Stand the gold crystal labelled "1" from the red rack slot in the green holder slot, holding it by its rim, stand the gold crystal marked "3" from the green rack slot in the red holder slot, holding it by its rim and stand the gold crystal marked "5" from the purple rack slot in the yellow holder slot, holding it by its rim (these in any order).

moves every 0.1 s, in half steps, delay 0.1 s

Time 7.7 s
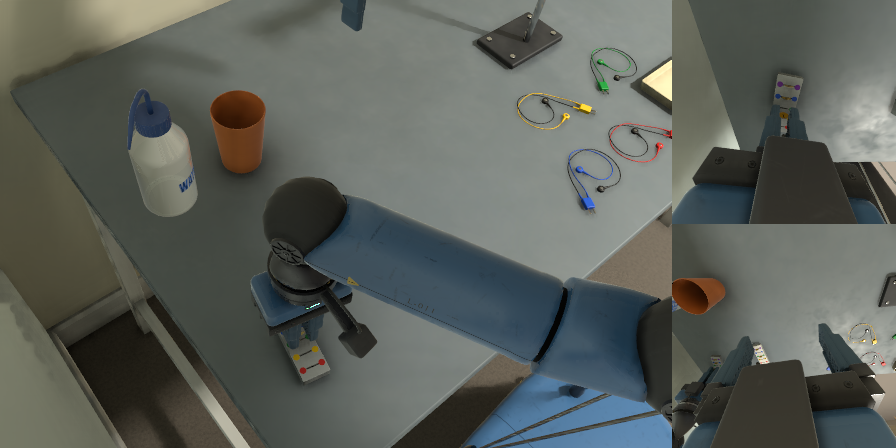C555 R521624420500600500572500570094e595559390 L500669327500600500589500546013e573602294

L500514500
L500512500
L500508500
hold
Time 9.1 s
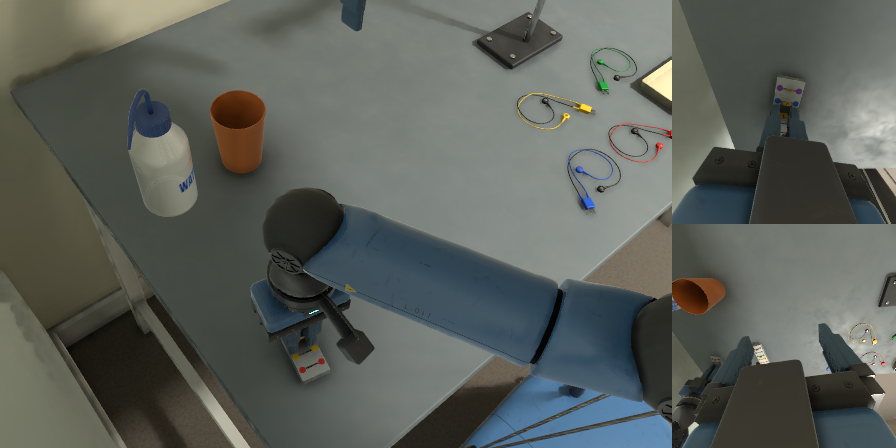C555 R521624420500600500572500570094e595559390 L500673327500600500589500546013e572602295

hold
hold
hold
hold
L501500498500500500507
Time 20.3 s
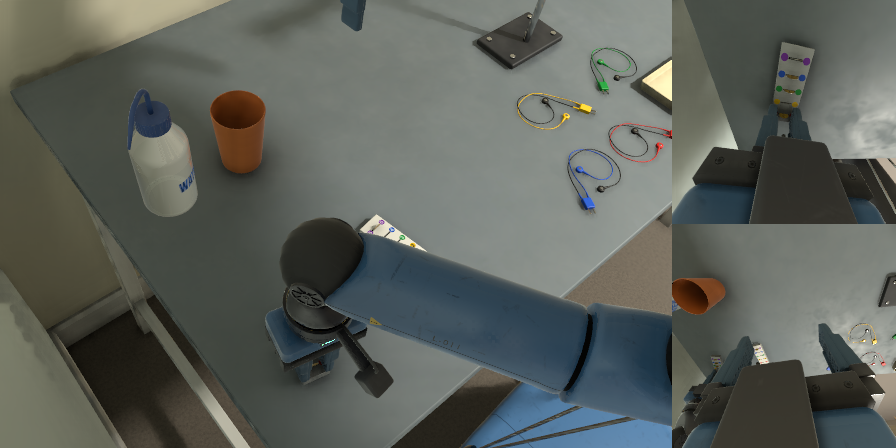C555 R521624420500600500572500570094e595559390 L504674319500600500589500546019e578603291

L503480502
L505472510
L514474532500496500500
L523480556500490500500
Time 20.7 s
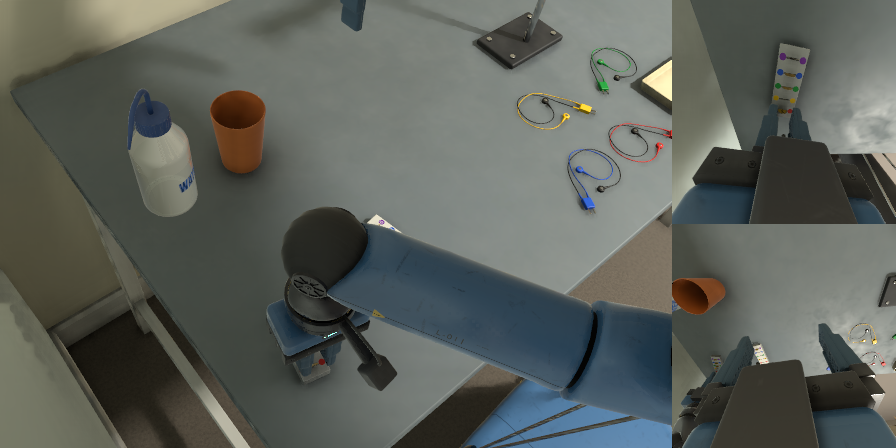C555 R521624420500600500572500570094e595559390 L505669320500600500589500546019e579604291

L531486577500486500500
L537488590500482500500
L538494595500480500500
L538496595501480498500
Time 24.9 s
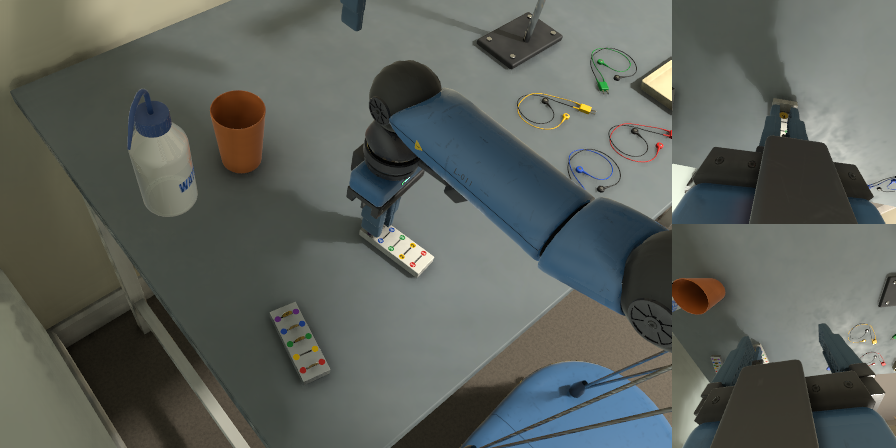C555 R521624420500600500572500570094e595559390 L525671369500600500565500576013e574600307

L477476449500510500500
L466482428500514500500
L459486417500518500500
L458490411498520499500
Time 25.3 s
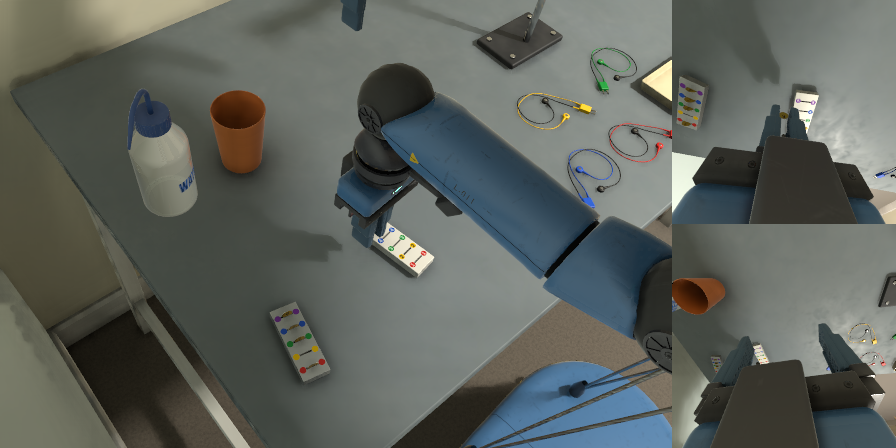C555 R521624420500600500572500570094e595559390 L521666361500600500569500572013e576602302

L458496411498520499500
L458500411499518502500
L459504412499518502500
L465508423499518502500
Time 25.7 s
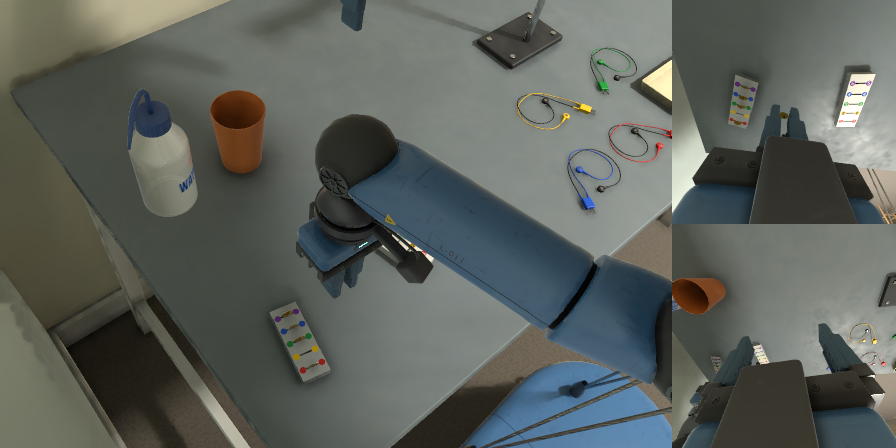C555 R521624420500600500572500570094e595559390 L510665339500600501580500560013e577603295

L469510435500518500500
L477514453498516499500
L485516470497512501500
L492514486
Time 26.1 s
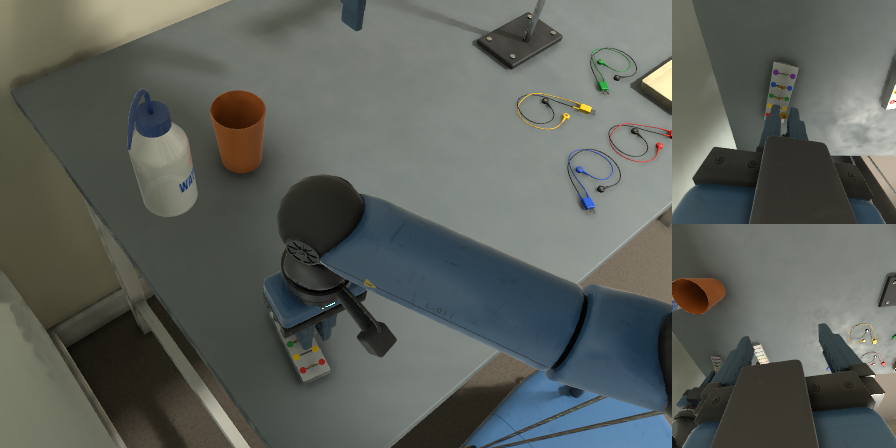C555 R521624420500600500572500570094e595559390 L503667325501600501587499549013e576603293

L498510496499502502500
hold
hold
hold
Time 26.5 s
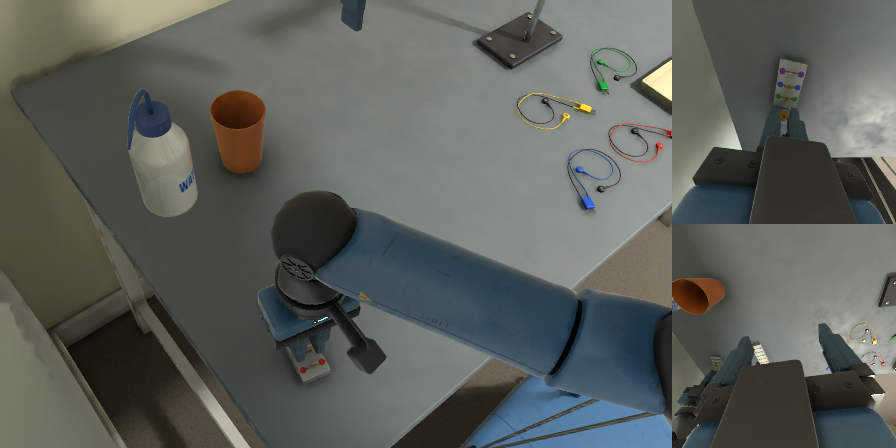C555 R521624420500600500572500570094e595559390 L502669323500600500589500546013e576603292

hold
hold
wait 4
L501508498
L501514498
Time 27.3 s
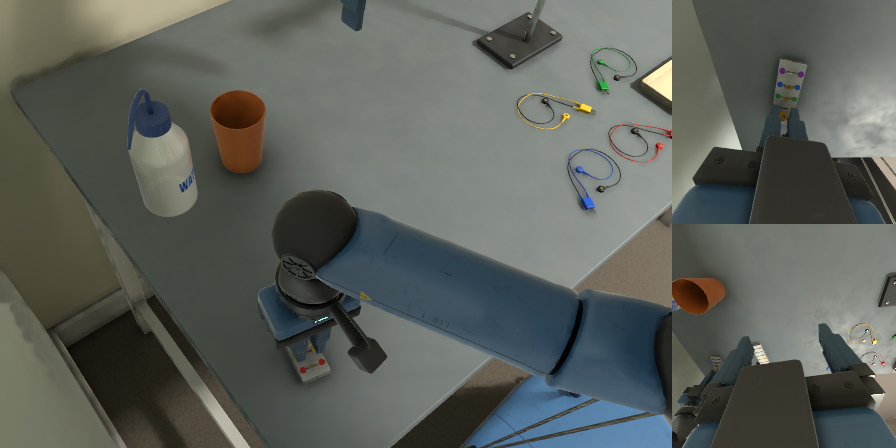C555 R521624420500600500572500570094e595559390 L502669323500600500589500546013e576603292

L500512500
L500508500
hold
hold
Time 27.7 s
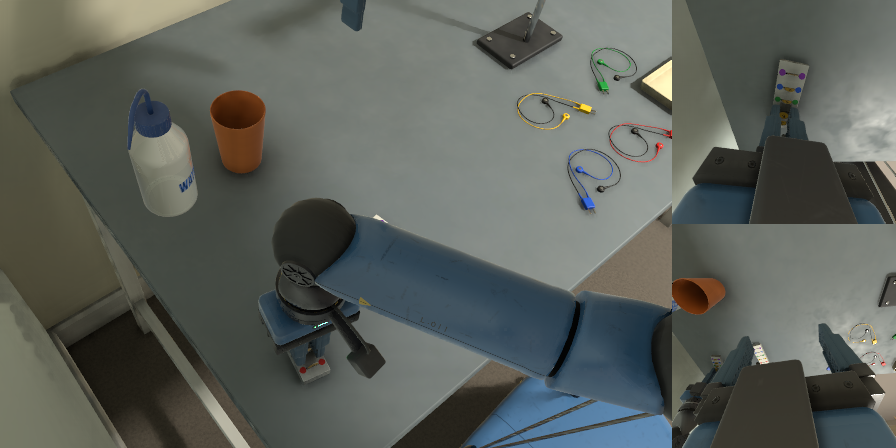C555 R521624420500600500572500570094e595559390 L502672323500600500589500546013e576603293

hold
L502502501
L500504500
L500504500
L500504500
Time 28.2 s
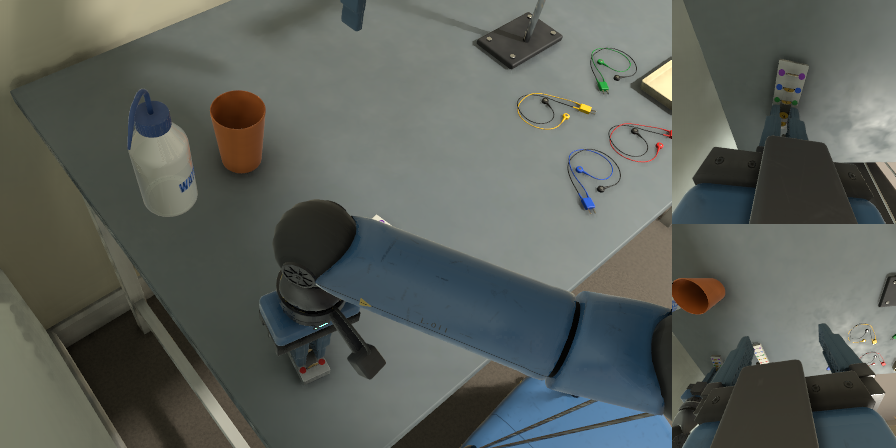C555 R521624420500600500572500570094e595559390 L503673323500600500589500546013e576603293

hold
L500502500
hold
hold
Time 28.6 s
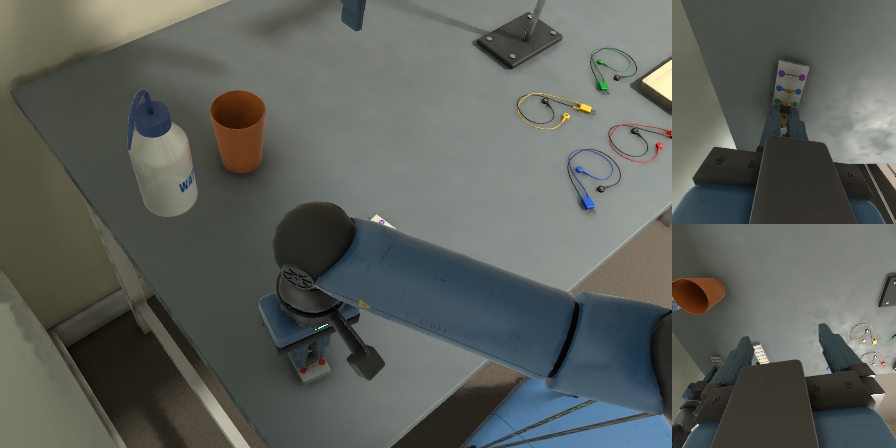C555 R521624420500600500572500570094e595559390 L502673323500600500589500546013e576603293

L500500500500500500507
hold
hold
hold
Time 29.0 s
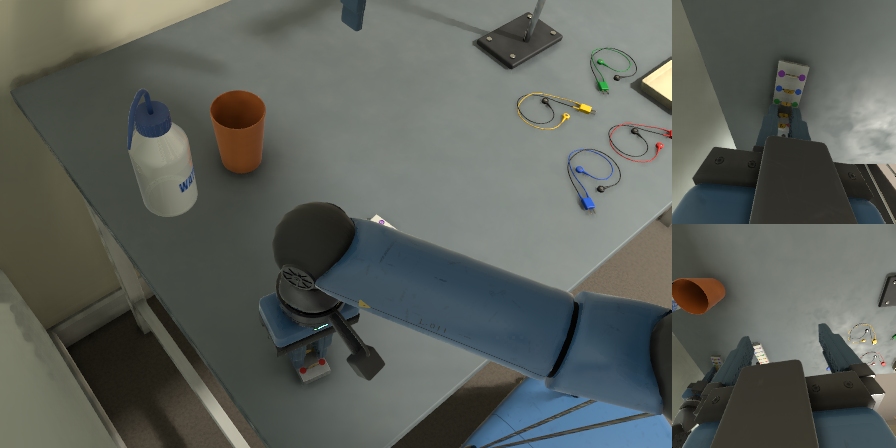C555 R521624420500600500572500570094e595559390 L502674323500600500589500546020e576603293

L500498500500500500514
L500492500
L500486500
L502478501
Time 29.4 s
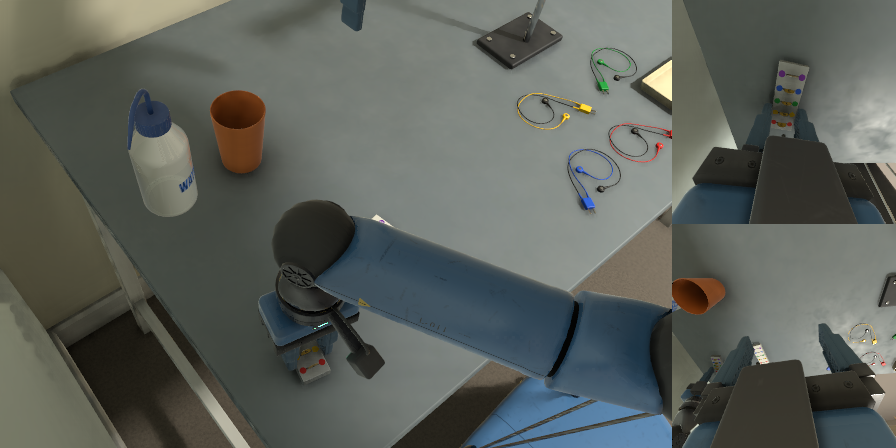C555 R521624420500600500572500570094e595559390 L502672323500600500589500546034e576603293

L502466501
L500454500
L501446498
L501446498
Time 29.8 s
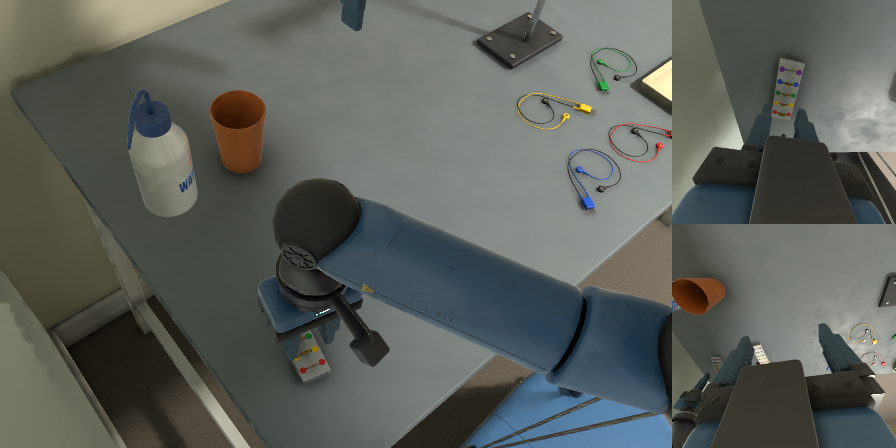C555 R521624420500600500572500570094e595559390 L502664323500600500589501546034e576603292

L500452500
L500472500
hold
L500500500
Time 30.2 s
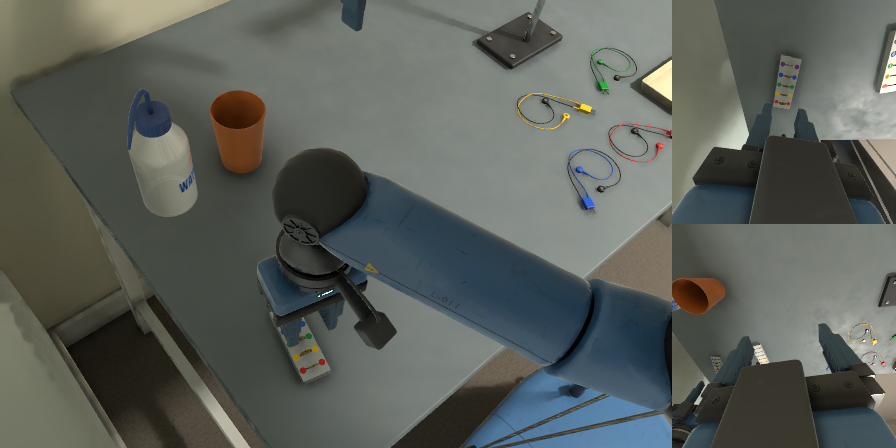C555 R521624420500600500572500570094e595559390 L502656323500600500589500546034e576603292

hold
hold
hold
hold
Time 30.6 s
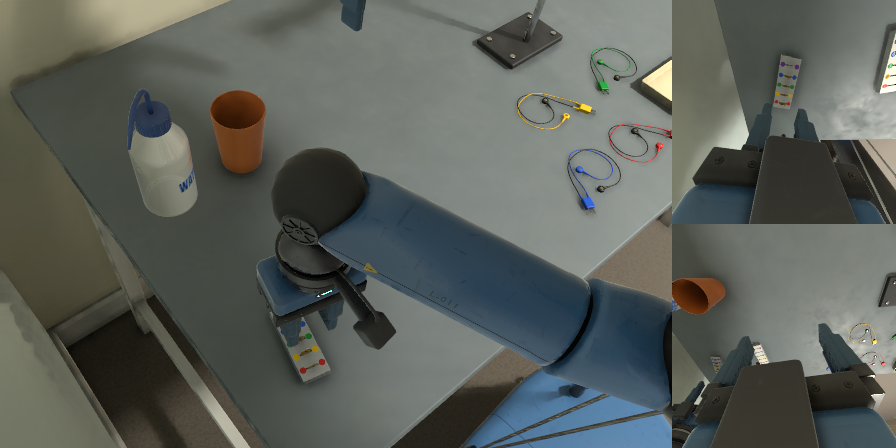C555 R521624420500600500572500570094e595559390 L502656323500600500589500546034e576603292

hold
hold
hold
hold
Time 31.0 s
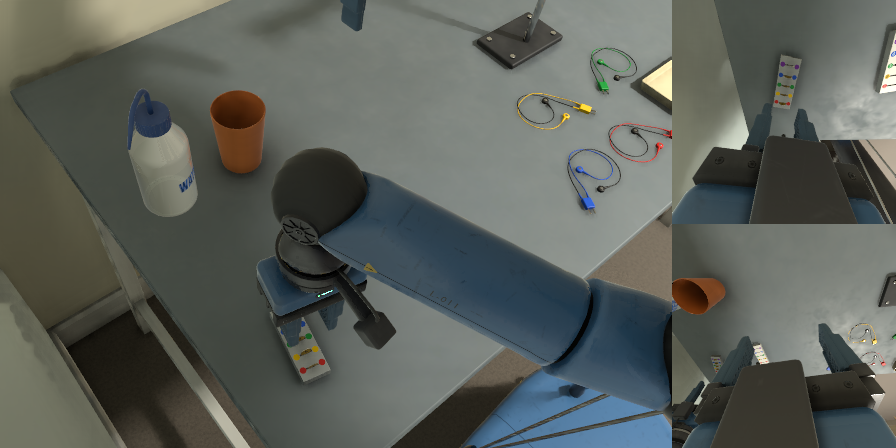C555 R521624420500600500572500570094e595559390 L502656323500600500589500546034e576603292

done
